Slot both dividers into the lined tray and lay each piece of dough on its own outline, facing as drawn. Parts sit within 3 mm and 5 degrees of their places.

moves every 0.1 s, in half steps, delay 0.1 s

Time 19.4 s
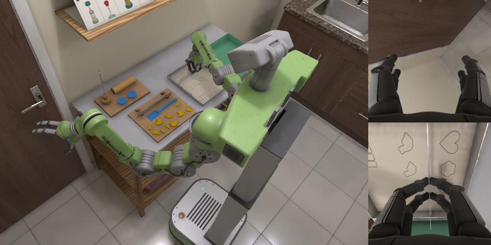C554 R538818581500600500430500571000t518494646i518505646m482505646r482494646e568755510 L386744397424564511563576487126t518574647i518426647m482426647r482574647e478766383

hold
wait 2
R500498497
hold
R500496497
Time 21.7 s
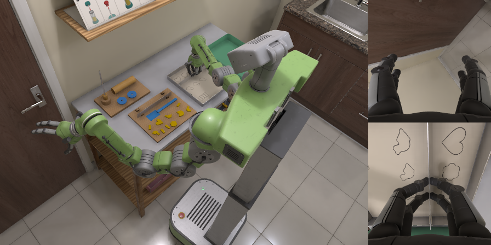C554 R537825581500600500429500570000t518494646i518505646m482505646r482494646e568757510 L386744396424564511563576487126t518574647i518426647m482426647r482574647e478766383

R501508498
R503510497
R501508498
R503510497
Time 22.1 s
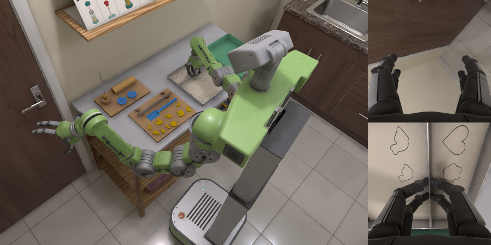C554 R537827581500600500429500570000t518494645i518505646m482505646r482494646e568758510 L386744396424564511563576487126t518574647i518426647m482426647r482574647e478766383

R501498498
hold
hold
hold
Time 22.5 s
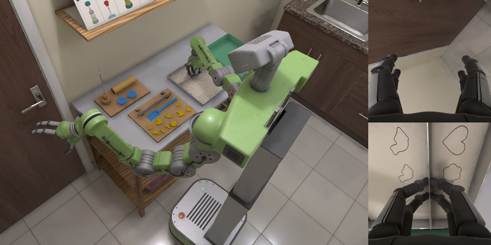C554 R537827581500600500429500570000t518494645i518505646m482505646r482494646e568758510 L385744396424565511563576487126t518574647i518426647m482426647r482574647e478766383

hold
hold
Rt500519489i500471482m500471482r500531481
R503500497t500510495i500485493m500485493r500516492
Rt500499500i500499500m500499500r500501500
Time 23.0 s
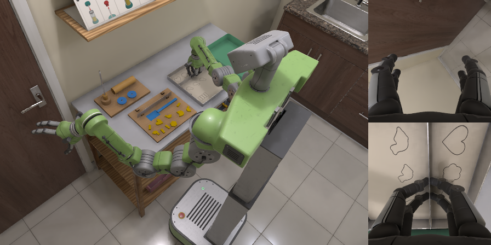C554 R537826581500600500429500570000t518494645i518505646m482505646r482494646e568758510 L386744396424564511563576487126t518574647i518426647m482426647r482574647e478766383

Ri500501500m500501500r500499500
Rt500499500i500501500m500501500r500499500
Rt500499499i500502499m500502499r500499499
R501500498t500497499i500503499m500503499r500497499
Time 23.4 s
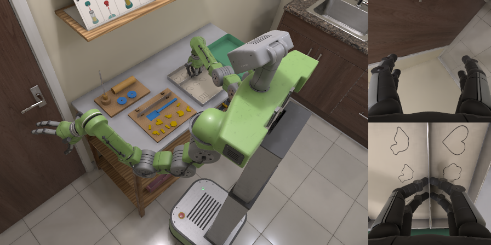C554 R537826581500600500429500570000t518492646i518507646m482507647r482492647e568758510 L386744396424564511563576487126t518574647i518426647m482426647r482574647e478766383

Rt500493501i500507500m500507500r500493500
Rt500494501r500494500
Rt500497501
Rr500499500
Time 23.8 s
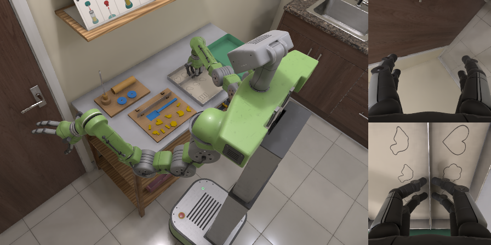C554 R537827581500600500429500570010t518486646i518513646m482513646r482487646e568758510 L385744397424565511563576487126t518574647i518426647m482426647r482574647e478766383

R501486498
R501468498
R495450491
R485438477
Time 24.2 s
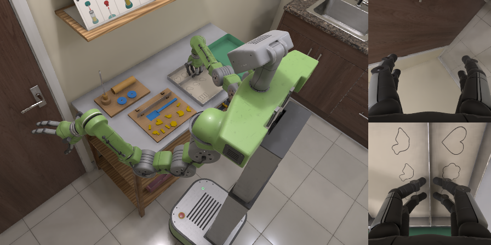C554 R537824581500600500429500570013t518486646i518515646m482514647r482486646e568757510 L386744396424564511563576487126t518574647i518426647m482426647r482574647e478766383

R466446457
R447470436
R432490421
R428498418
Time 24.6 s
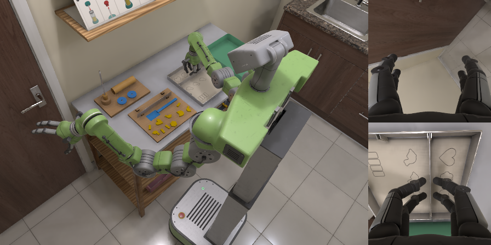C554 R530814573500600501429499570013t518486646i518515646m482515647r482486646e566756504 L386744396424564511563576487126t518574647i518426647m482426647r482574647e478766383

R431502417
R431504417
R431504417
R432504419e475506464
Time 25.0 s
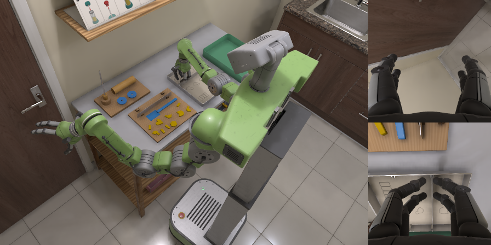C554 R515814556500600501429500570013t518486646i518515646m482515647r482486646e562758494 L385744396424565511563576487126t518574647i518426647m482426647r482574647e478766383

R432504419e474506468
R431502420e472502472
R431502420e470498473
R434504420e469496475
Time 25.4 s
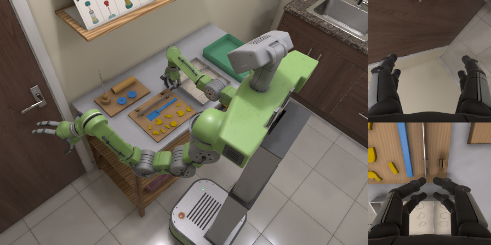C554 R500815540500600501429500570013t518486646i518515646m482515647r482486646e557759487 L385744396424564511563576487126t518574647i518426647m482426647r482574647e477766383

R438502424e468496476
R442500432
R450502441499502502500
R460502451
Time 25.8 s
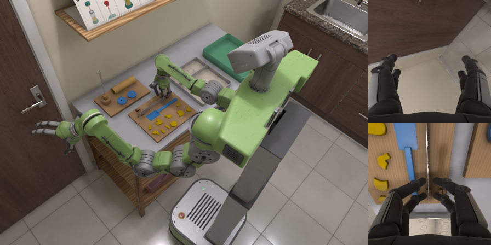C554 R486816524501600501429500570013t518486646i518515646m482515647r482486646e551758481 L385744396424565511563576487126t518574647i518426647m482426647r482574647e478766383

R469502462
R477498471
R487498481
hold
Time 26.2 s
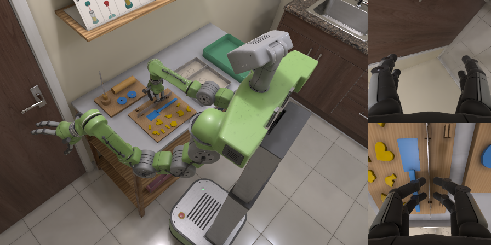C554 R479817515500600500430500571013t518486646i518515646m482515647r482486646e547757478 L385744396424565511563576487126t518574647i518426647m482426647r482574647e478766383

hold
hold
hold
R504500501
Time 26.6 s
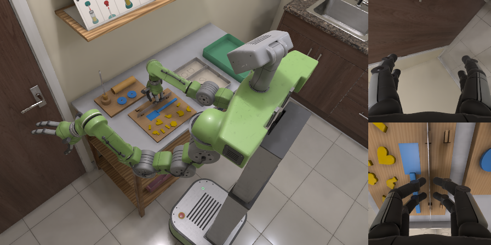C554 R478816514500600500430500571013t518486646i518515646m482515647r482486646e546757478 L385744396424565511563576487126t518574647i518426647m482426647r482574647e478766383

R506500502
hold
hold
R503500500
R503510500
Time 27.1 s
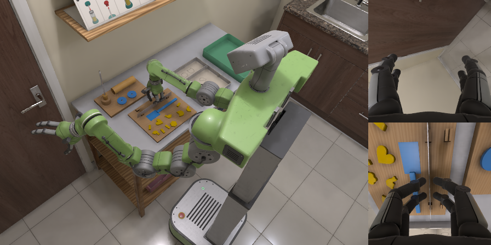C554 R478817515500600500430500571013t518486646i518515646m482515647r482486646e547757478 L385744396424565511563576487126t518574647i518426647m482426647r482574647e478766383

R503520500500498500500
R504526501
R504526501
R503524500
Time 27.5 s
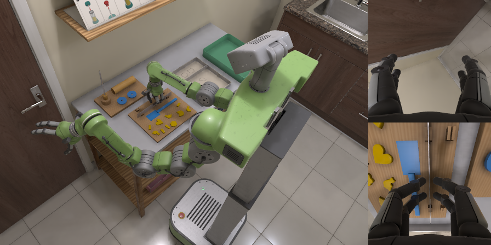C554 R478820515500600500429500570013t518486646i518515646m482515647r482486646e547758478 L385744396424565511563576487126t518574647i518426647m482426647r482574647e478766383

R503516500
R503508500
hold
hold
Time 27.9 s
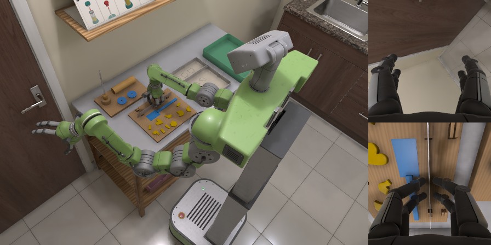C554 R478824515500600500429500570013t518486646i518515646m482515647r482486646e547760478 L385744396424565511563576487126t518574647i518426647m482426647r482574647e478766383

hold
Rt500504500i500496500m500495500r500504500
hold
Rt500504500i500496500m500495500r500504500
Rt500504500i500495500m500495500r500504500
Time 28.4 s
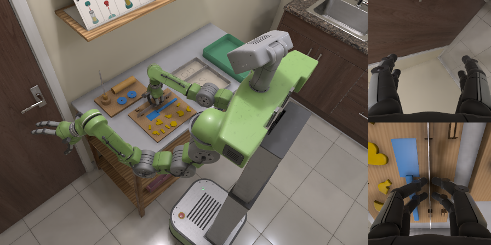C554 R478824515500600500429500570006t518489646i518512646m482511647r482489646e547760478 L385744396424565511563576487126t518574647i518426647m482426647r482574647e478766383

Rt500504500i500495500m500495500r500504500
Rt500504500i500495500m500495500r500505500
R503490500t500502500i500495500m500499500r500505500
R503472500t500504498i500493497m500492496r500507497
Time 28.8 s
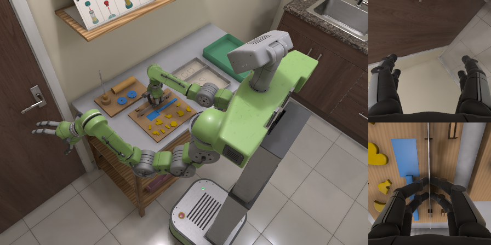C554 R478824515500600500429500570000t518493647i518508647m482507647r482492647e547760478 L385744396424565511563576487126t518574647i518426647m482426647r482574647e478766383

R510454503t500513493i500481489m500479488r500518489
R524438512t500521488i500470480m500469480r500529481
R548444526t500522487i500470480m500468479r500530480
R574464545m500469480
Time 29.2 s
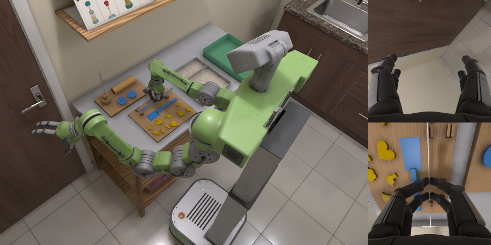C554 R481814516500600500429500570000t518494646i518505646m482505646r482494646e548757478 L385744396424565511563576487126t518574647i518426647m482426647r482574647e478766383

R592486555e548514511
R597496559e549518509
R597500559r500529481e548516508
R597502559e545512508
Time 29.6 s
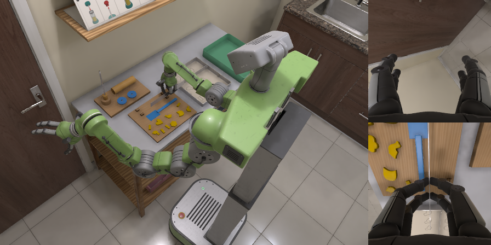C554 R499811527499600500429500570000t518494646i518505646m482505646r482494645e558759479 L385744396424564511563576487126t518574647i518426647m482426647r482574647e477766383

R598502557e542512509
R595500557e538510510
R595500557e535508511
R595500557e533508514
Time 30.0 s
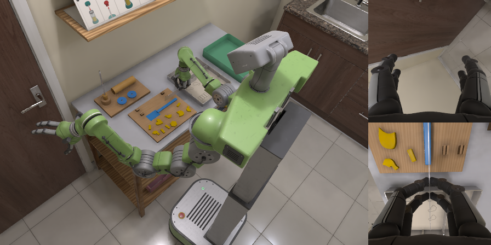C554 R519812539500600500429500570000t518494646i518505646m482505646r482494645e568762481 L385744396424565511563576487126t518574647i518426647m482426647r482574647e477766383

R595502557e530510517 Le499498502
R595502557
R591504554
R584510548
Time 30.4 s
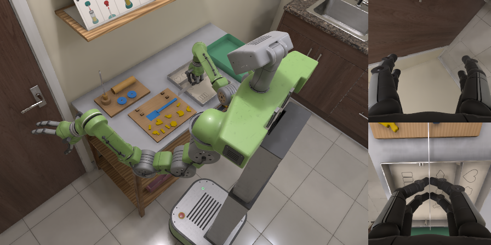C554 R539812552500600500429500570000t518494646i518505646m482505646r482494645e575763484 L385744396424565511563576487126t518574647i518426647m482426647r482574647e477766383

R572514541
R560516534501502498500
R545516527
R533514519
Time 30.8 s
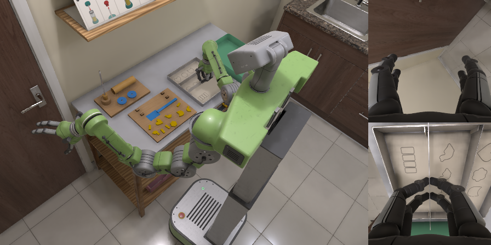C554 R553816560500600500429500571000t518494646i518505646m482505646r482494645e579765488 L386744396424564511563576487126t518574647i518426647m482426647r482574647e477766383

R521508512
hold
hold
R503498497
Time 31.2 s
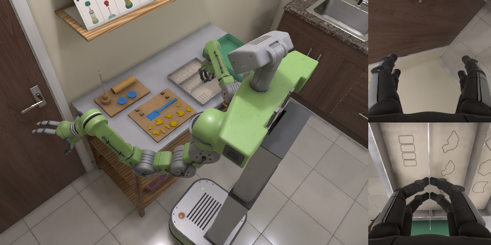C554 R556817562500600500430500571000t518494646i518505646m482505646r482494645e580765490 L386744396424564511563576487126t518574647i518426647m482426647r482574647e477766383

hold
R501502498
R500506500
R502508501500498500500
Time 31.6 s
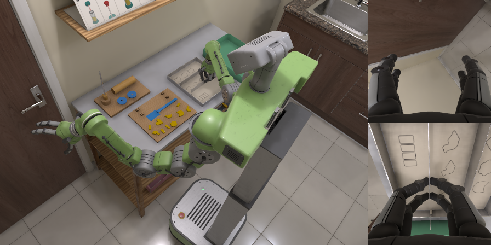C554 R556818562500600500430500571000t518494646i518505646m482505646r482494645e580766489 L386744396424564511563576487126t518574647i518426647m482426647r482574647e477766383

R502508501
R500508500
R501510498
R501510498502498501500
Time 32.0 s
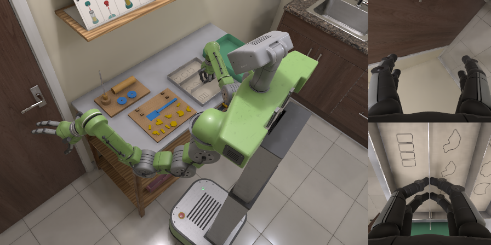C554 R556820562500600500429500570000t518494646i518505646m482505646r482494645e580766490 L385744396424565511563576487126t518574647i518426647m482426647r482574647e477766383

R501510498
R501510498i500470480m500470481
R501510498
R503508500
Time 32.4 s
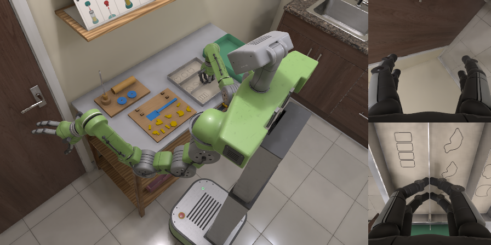C554 R556822562500600500428500570000t518494646i518505646m482505646r482494645e581768489 L386744396424564511563576487126t518574647i518426647m482426647r482574647e477766383

R501508498
R501510498
R501510498
R501510498
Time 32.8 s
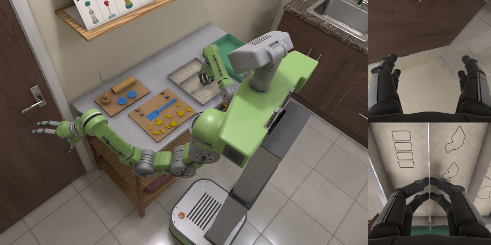C554 R556825562500600500428500570000t518494646i518505646m482505646r482494645e581768489 L385744396424565511563576487126t518574647i518426647m482426647r482574647e477766383

R501510498
R501510498
R503508500
R501506498
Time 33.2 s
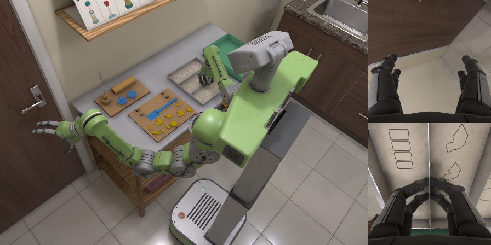C554 R556827562500600500428500570000t518495645i518505646m482505646r482494645e581769489 L385744396424564511563576487126t518574647i518426647m482426647r482574647e477766383

R503504497
hold
hold
R501500498
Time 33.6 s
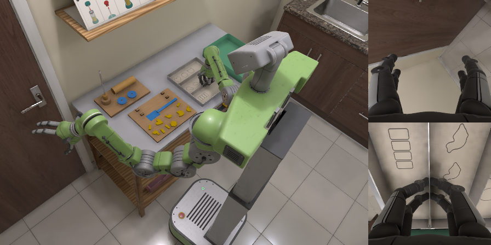C554 R556827563500600501428499570000t518495645i518505646m482505646r482494645e581769489 L386744396424564511563576487126t518574647i518426647m482426647r482574647e477766383

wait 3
R501498498
hold
hold
Rt500520488i500471480m500471481r500528481
Rt500519488i500473482m500473483r500527483
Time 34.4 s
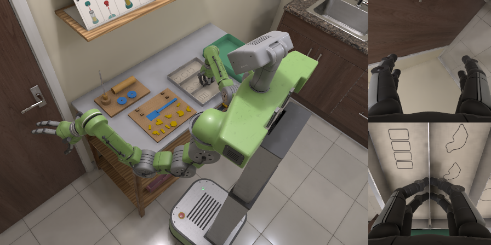C554 R556827563500600500428500570000t518495645i518506646m482505646r482494645e581769489 L385744396424564511563576487126t518574647i518426647m482426647r482574647e477766383

Rt500508495i500487493m500487493r500513493
Rt500498500i500502500m500502500r500498500
Rt500497500i500503500m500503500r500497500
Rt500497500i500504500m500504500r500497500
Rt500497500r500497500
Rt500497500i500503500m500503500r500497500
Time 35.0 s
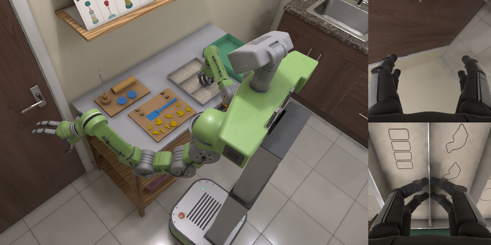C554 R556827563500600500428500570002t518491645i518509646m482509646r482491646e581769489 L385744396424565511563576487126t518574647i518426647m482426647r482574647e477766383

Rt500493501i500507501m500508501r500493501
Ri500507501
hold
hold
